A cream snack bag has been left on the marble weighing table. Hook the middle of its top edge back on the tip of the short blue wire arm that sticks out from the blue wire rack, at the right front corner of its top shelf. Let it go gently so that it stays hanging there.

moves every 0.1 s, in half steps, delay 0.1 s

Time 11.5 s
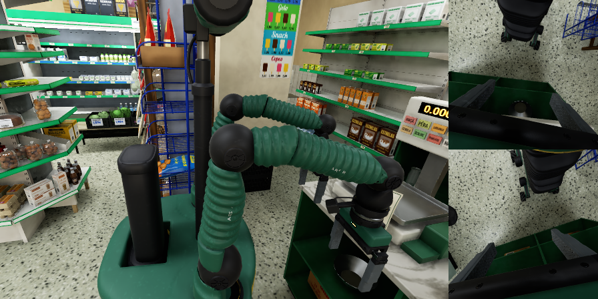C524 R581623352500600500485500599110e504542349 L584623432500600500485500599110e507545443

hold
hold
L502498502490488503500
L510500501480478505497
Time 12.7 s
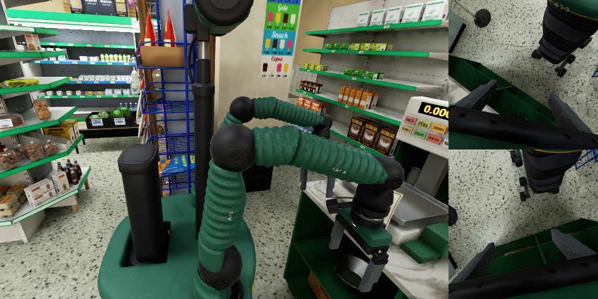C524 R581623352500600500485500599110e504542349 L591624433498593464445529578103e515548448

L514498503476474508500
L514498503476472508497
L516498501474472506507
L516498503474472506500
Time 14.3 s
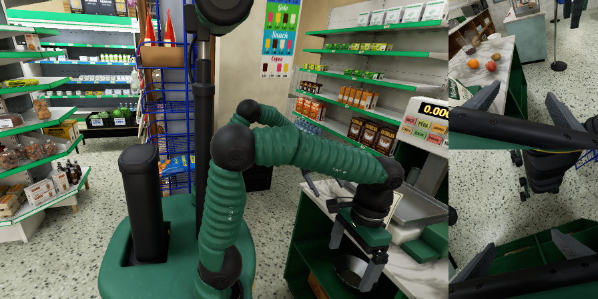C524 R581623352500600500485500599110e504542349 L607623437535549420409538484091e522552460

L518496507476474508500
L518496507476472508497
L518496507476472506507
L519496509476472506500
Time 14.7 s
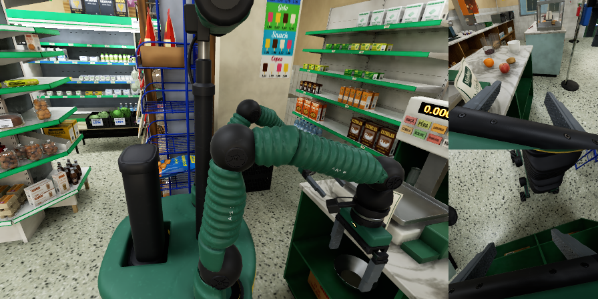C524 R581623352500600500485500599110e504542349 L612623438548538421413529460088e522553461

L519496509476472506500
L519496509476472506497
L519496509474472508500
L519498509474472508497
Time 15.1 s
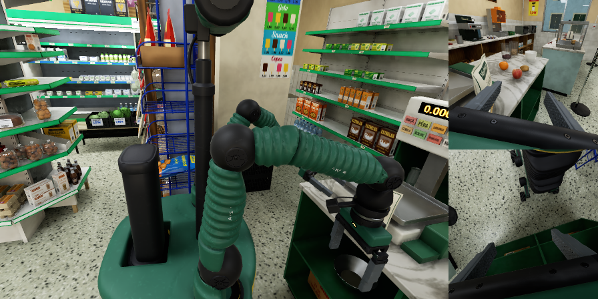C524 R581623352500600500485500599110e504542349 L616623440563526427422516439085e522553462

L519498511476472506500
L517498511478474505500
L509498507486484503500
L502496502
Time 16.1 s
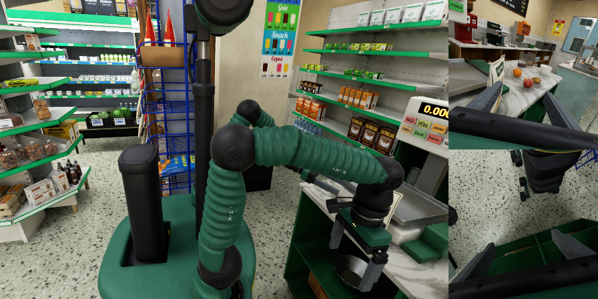C524 R581623352500600500485500599110e504542349 L621623443575517436436500424083e522553462

hold
hold
hold
L519506511
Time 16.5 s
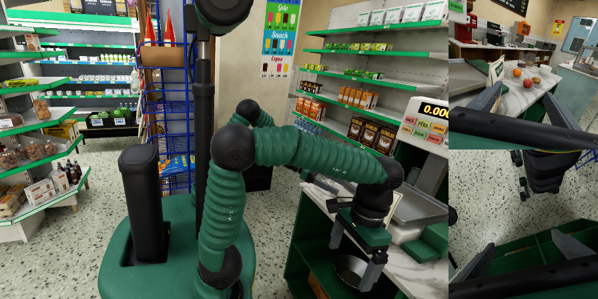C524 R581623352500600500485500599110e504542349 L620623443575517436436500424083e522553462

L538514522
L550520529
L554520530
L550518529500498500500
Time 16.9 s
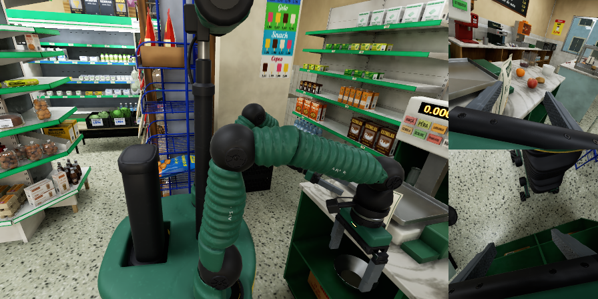C524 R581623352500600500485500599110e504542349 L629626447575517436435500424083e528557465

L544516525
L536512522e530528506
L529510516
L517504509
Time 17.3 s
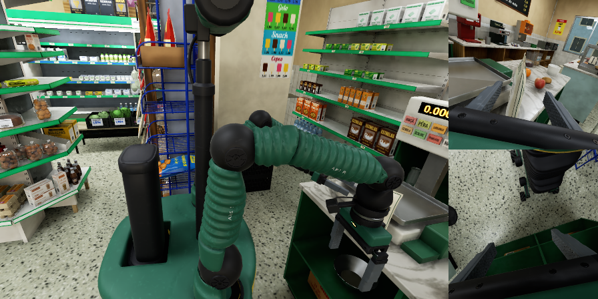C524 R581623352500600500485500599110e504542349 L638630453575517436435500424083e535564469

hold
hold
hold
L517500483
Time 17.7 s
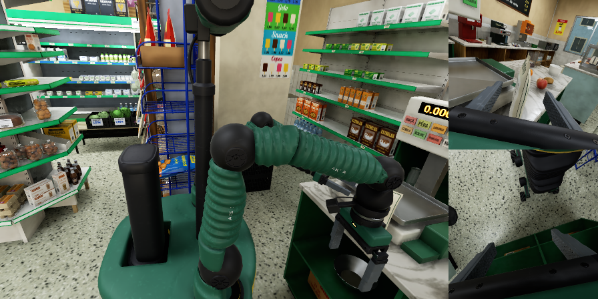C524 R581623352500600500485500599110e504542349 L640631454575517437436500423083e537566469

L536506466
L543510457
L543508459
L538508463
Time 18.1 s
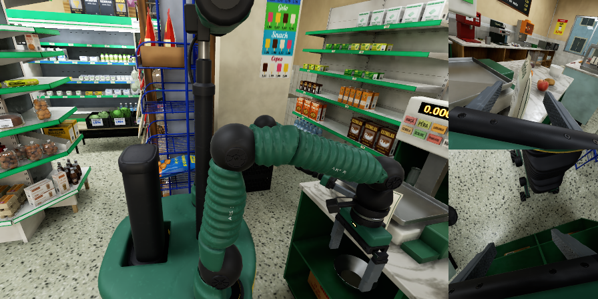C524 R581623352500600500485500599110e504542349 L647633447575517437436500424083e540569467

L532504468500498500500
L524504476
L517502483
L507500491
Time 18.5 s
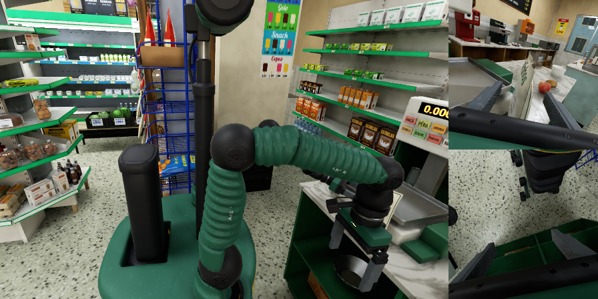C524 R581623352500600500485500599110e504542349 L654635441576517437436500423083e544573465

hold
hold
L496496498500500500460
L498496498500500500460
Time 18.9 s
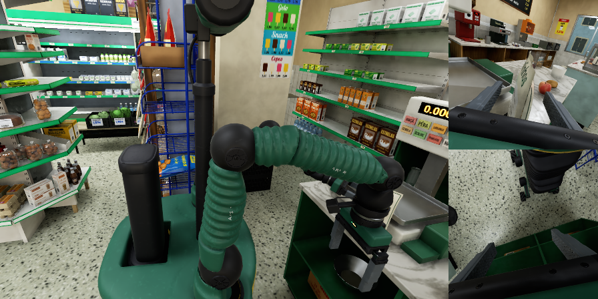C524 R581623352500600500485500599110e504542349 L655635440576517437436500423083e545573465

L498496500500500500460
L498496500500500500460
L498496500500500500460
L498496500500500500461
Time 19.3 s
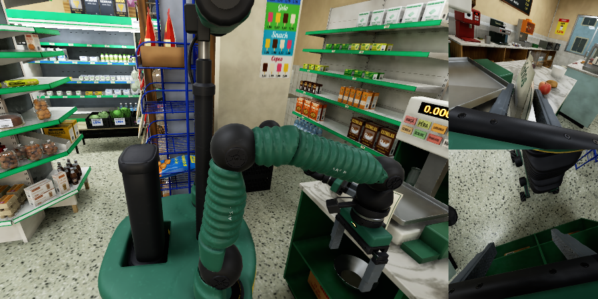C524 R581623352500600500485500599110e504542349 L655635440576518437436500423036e545573465

hold
hold
hold
L498464498
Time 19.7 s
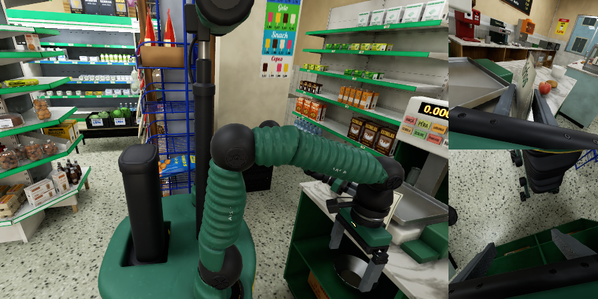C524 R581623352500600500485500599110e504542349 L655635440576518437436499423033e545573465

L498430498
L494404498
L490390497
L483386493e456454477
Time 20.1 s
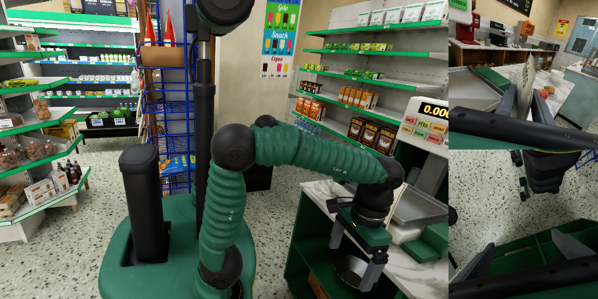C524 R581623352500600500485500599110e504542349 L654620440576518437436499423029e540567463

L475388490
L465392484500504498500
L454394479500508498500
L444400476500514498500
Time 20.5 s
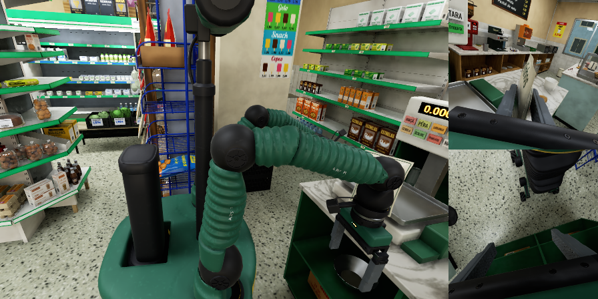C524 R581623352500600500485500599110e504542349 L649597438575518436435500424027e530557459

L436406472500516500500
L430412471500516500500
L424418467500514500500
L421420465500514498500
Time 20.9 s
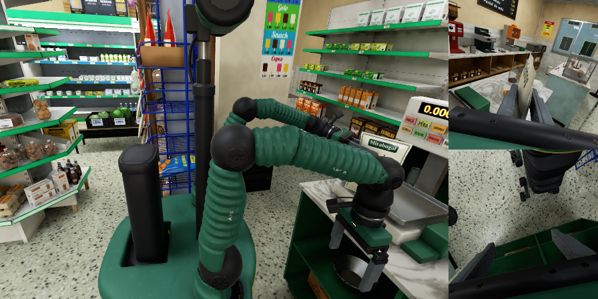C524 R581623352500600500485500599110e504542349 L635578432568518429428500431025e518550456

L419420465500516498500
L419422465500516500500
L419422465500516500500
L419422465500516500500
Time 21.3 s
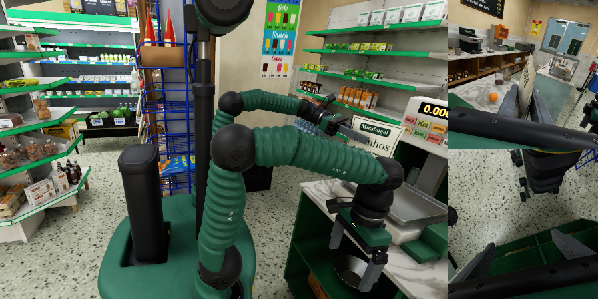C524 R581623352500600500485500599110e504542349 L619562424561518423421500438024e505545453

L419420465500516498500
L419420465500516498500
L419422465500516500500
L419422465500516500500
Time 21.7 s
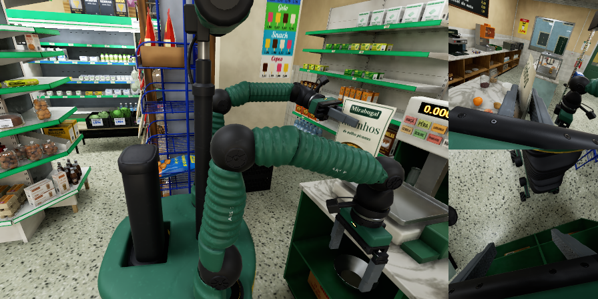C524 R581623352500600500485500599110e504542349 L602546417552518417415501447024e494543449

L422424467500514498500
L428430471500514498500
L436436472498512500500
L446446478498510500500
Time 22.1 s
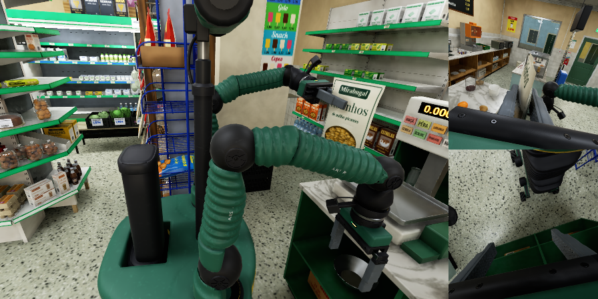C524 R581623352500600500485500599110e504542349 L587531411544518412411501455023e486542447

L457458483498508498500
L473474490500506498500
hold
hold
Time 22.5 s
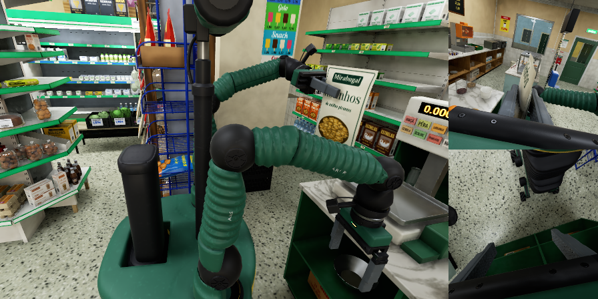C524 R581623352500600500485500599110e504542349 L579524407540518410409501460023e484542447

hold
hold
hold
hold
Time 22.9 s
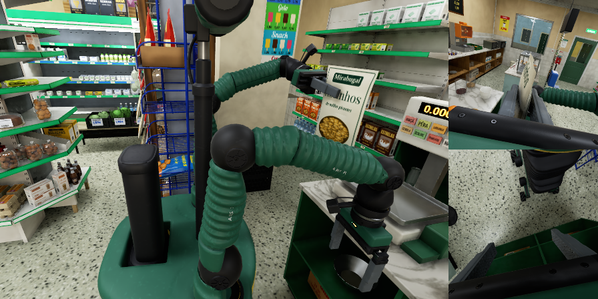C524 R581623352500600500485500599110e504542349 L580524407540518410408501460023e484542447

hold
hold
L496496502 B499500500
B494500501
B488500503
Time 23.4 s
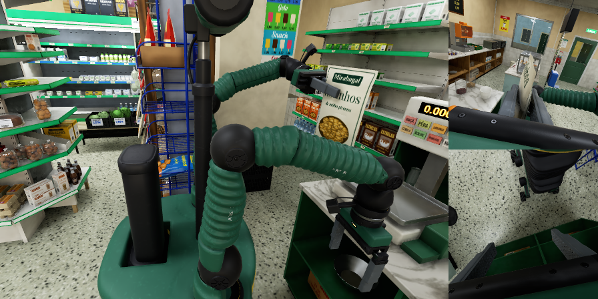C524 R581623352500600500485500599110e504542349 L580524408540518410408501460023e484542447

L490496499 B482500505
B476500506
B470500507
B464500509
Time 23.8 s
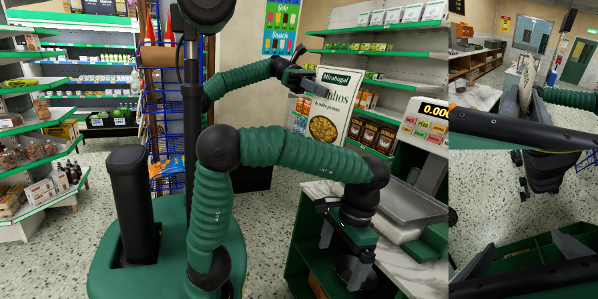C524 R573623352500600500483500599110e497542348 L570524408541518411409501458023e475542445

B459500510
B454501511
B449501512
B445500514
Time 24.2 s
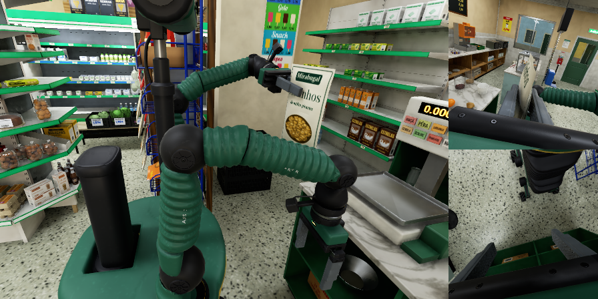C524 R556623352500600500480500598110e481542346 L551524408544518412410501456023e456542443

B441499515
B437500515
B434500516
B432500517
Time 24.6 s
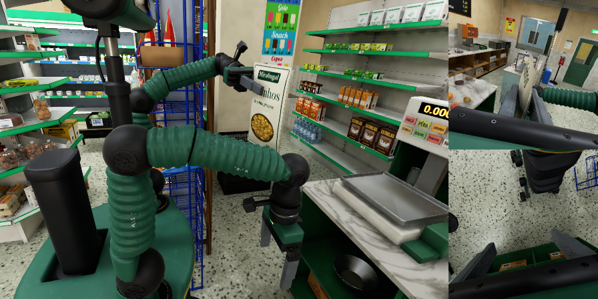C524 R531623352500600500475500597110e457542342 L524524407548518414413501451023e429542437

B431500517
B429500517
B428499517
B428499518
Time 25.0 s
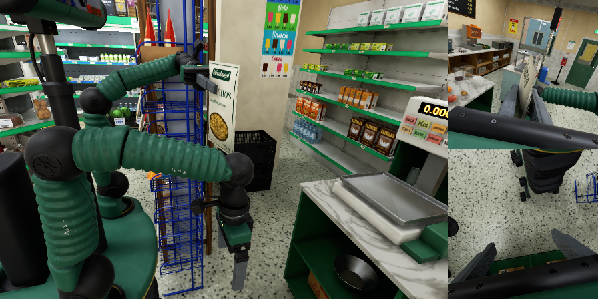C524 R502623350500600500470500595110e430542336 L493524405552518417415501447023e396542430

B428500518
B429500517
B431500517
B432500517
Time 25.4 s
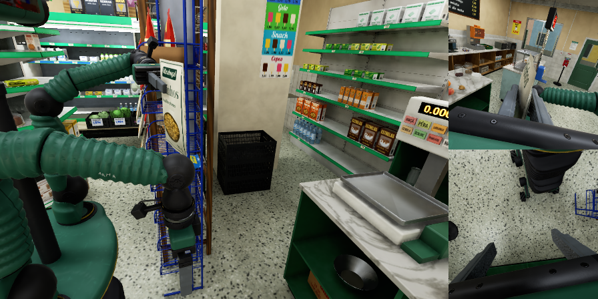C524 R473623345500600500465500594110e402542328 L461524400557518420418501442023e363542420

B435500516
B438500515
B441500514
B445500513
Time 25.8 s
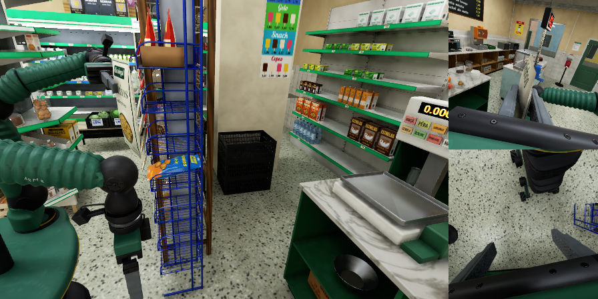C524 R448623341500600500461500592110e377542320 L432524394561518423421501438023e334542410

B449500512
B454500511
B459500510
B465500509
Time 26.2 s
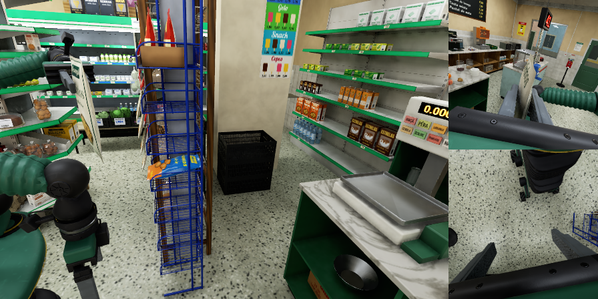C524 R428623336500600500457500590110e357542312 L410524389564518425424501436023e311542400

B470500508
B476500506
B482500504
B488500503
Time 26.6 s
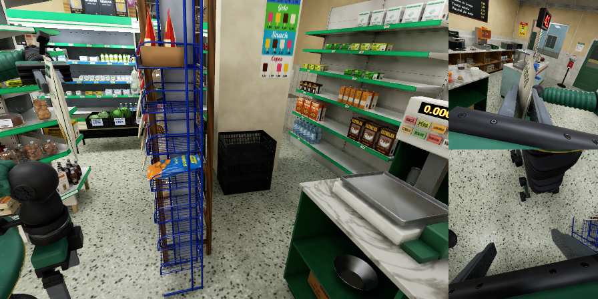C524 R417623333500600500455500590110e346542308 L398524385565518426425501434023e297542394

hold
B501504502
B506512505
L498498506498500500500 B511522510
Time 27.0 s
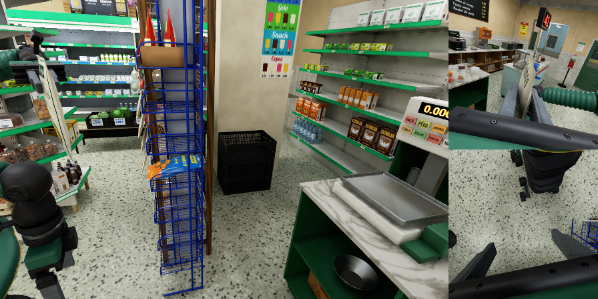C524 R416623333500600500455500589110e343542307 L397524385566518427426501433023e294542393

B515531515
B519540519
B523547522
B526553525
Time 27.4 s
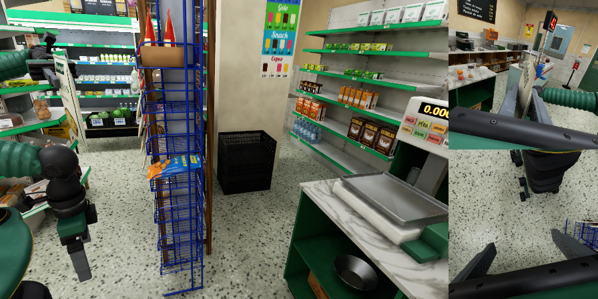C524 R416623356500600500450500587110e344542323 L394524407569518430429501430023e291542407

B527556527
B528558528
B528558527
B527556526
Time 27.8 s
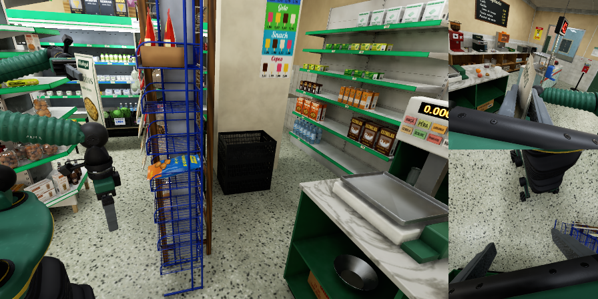C524 R413623394500600500443500582110e345542354 L387524443575518436435500424023e285542433

B525551525
L498496494 B522545522
B518538518
B514530514
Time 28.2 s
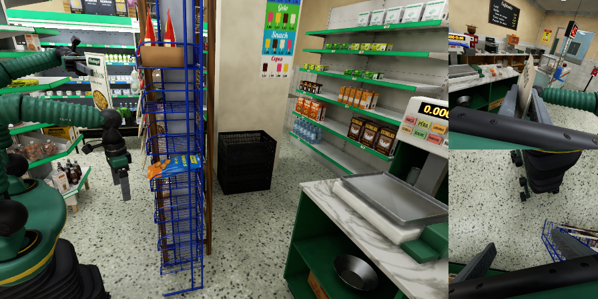C524 R408623426500600499438500578110e343542382 L378524474579517441441500420023e277542457

B510520510
B505510505
hold
hold
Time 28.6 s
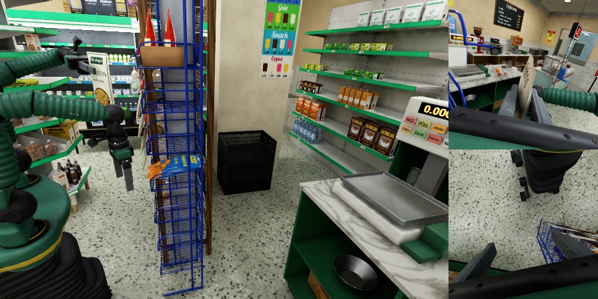C524 R405623437500600499436500576110e341542394 L375524484581517443443500418023e273542466

hold
hold
hold
hold
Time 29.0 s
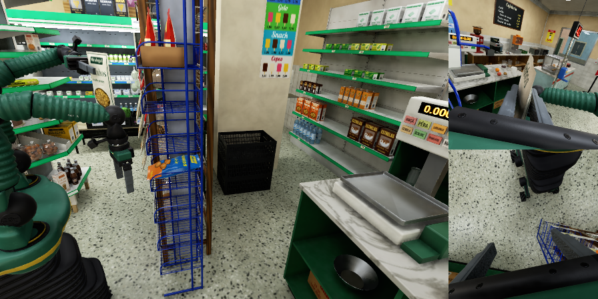C524 R406623436500600500436500577110e342542394 L376524482581518444443500418023e273542466

hold
hold
hold
hold
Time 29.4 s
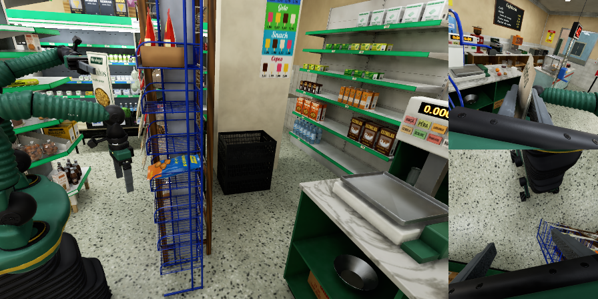C524 R406623436500600500436500577110e341542394 L375524483581518444443500418023e273542467

L520512505
L543526511
L561534516
L567536517
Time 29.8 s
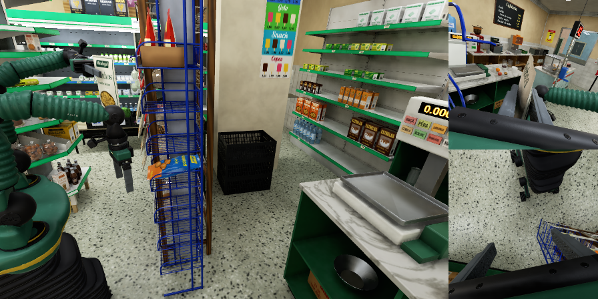C524 R406623436500600500436500577110e341542394 L382528484580518443442501418023e276542469

L567528517
L561516518
L551506517
L543500513
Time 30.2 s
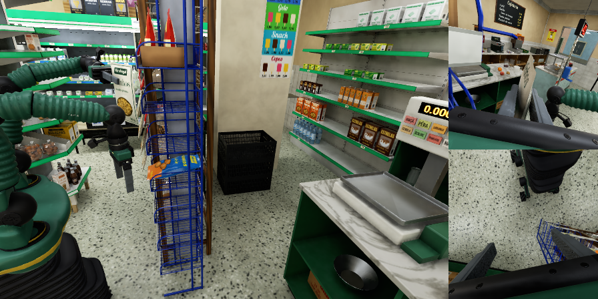C524 R406623436500600500436500577110e341542394 L396534489580518443442500418023e285543476

L533496510
L523496508
L510496503
L500496500
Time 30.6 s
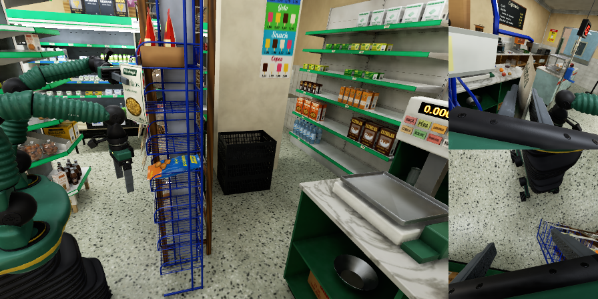C524 R406623436500600500436500577110e341542394 L403534491580518443442500418023e291545481

hold
hold
hold
hold
L498496500
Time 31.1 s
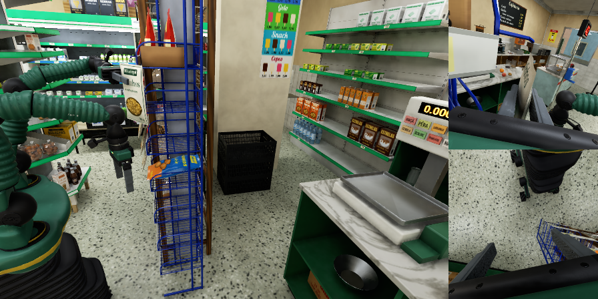C524 R406623436500600500436500577110e341542394 L403534491581518444443500418023e291545481

L498496500
hold
hold
L498490500
L498484500
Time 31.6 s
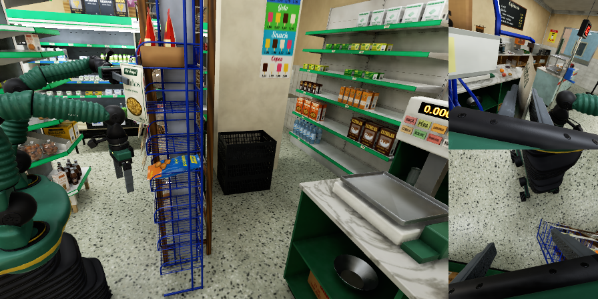C524 R406623436500600500436500577110e341542394 L403534491581518444443500418023e291545482

L498482498
L496482498
L496486498
hold
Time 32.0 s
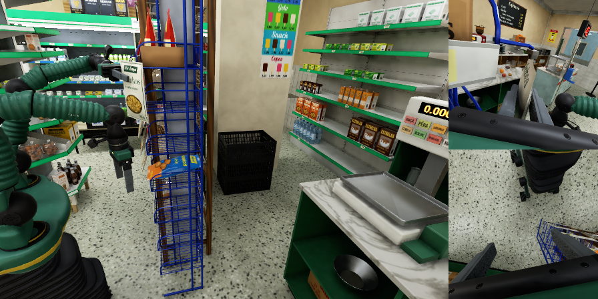C524 R406623436500600500436500577110e341542394 L403531492581518444443500418023e292546482

hold
L498500498
L498502498
hold
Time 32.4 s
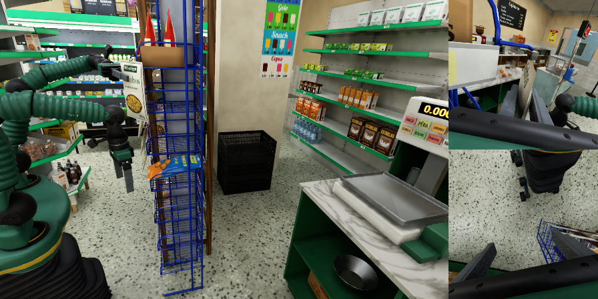C524 R406623436500600500436500577110e341542394 L403531492581518444443500418023e292546482

L496498498
hold
hold
L496500500
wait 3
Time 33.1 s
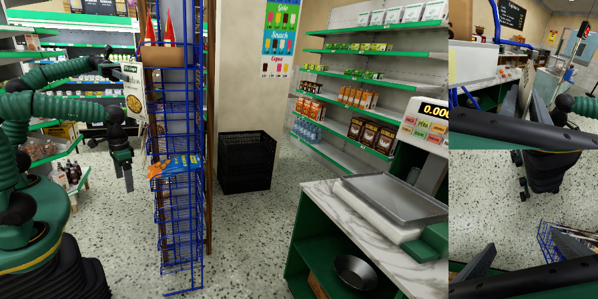C524 R406623436500600500436500577110e341542394 L404531491581517443443500418023e292545482

hold
L496496500500500500500
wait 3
L496498500500500500540
L496498500500500500540
L496498500500500500540
L498498498500500500530
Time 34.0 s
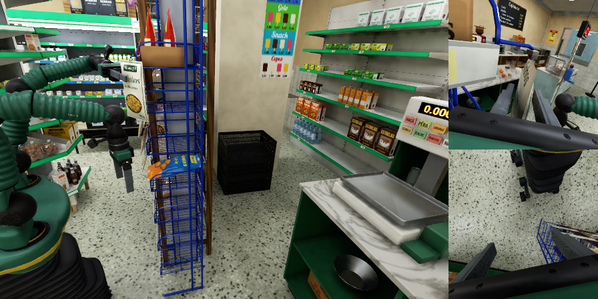C524 R406623436500600500436500577110e341542394 L403531492581517443443500418045e292546482

L498498498
hold
L488498505
L469500518
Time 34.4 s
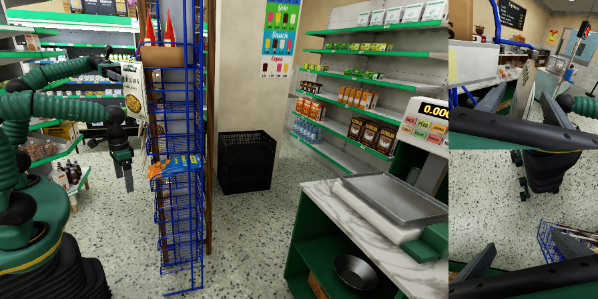C524 R406623436500600500436500577110e341542394 L403532492581517443442500418068e292546482

L448500532
L431498543
L423496543
L418498532
